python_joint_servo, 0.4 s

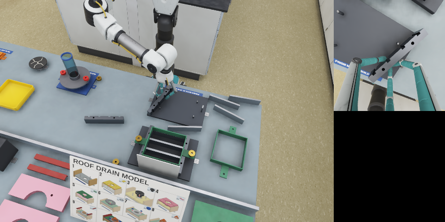R joints 84 5 -101 76 -94 78 -16, 491 129 896, 0 0 -100, -5 -100 0, 14, tips 0 -17 198, -4 10 192, -10 8 197. Torso joints 428. Base. Camera 1219 307 1861, -55 -12 -83, -27 96 5
arm.servo_j([1.466, 0.096, -1.757, 1.318, -1.640, 1.357, -0.278])
arm.gripper.move(0.014)
arm.move_thumb(0.000, -0.017, 0.198)
arm.move_index(-0.004, 0.010, 0.192)
arm.move_middle(-0.010, 0.008, 0.197)
torso.move(0.428)
base.move(0.000, 0.000, 0.000)

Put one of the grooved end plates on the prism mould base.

arm.servo_j([1.441, 0.084, -1.770, 1.315, -1.660, 1.333, -0.248])
arm.gripper.move(0.022)
arm.move_thumb(0.000, 0.011, 0.187)
arm.move_index(-0.017, -0.010, 0.182)
arm.move_middle(0.019, -0.011, 0.182)
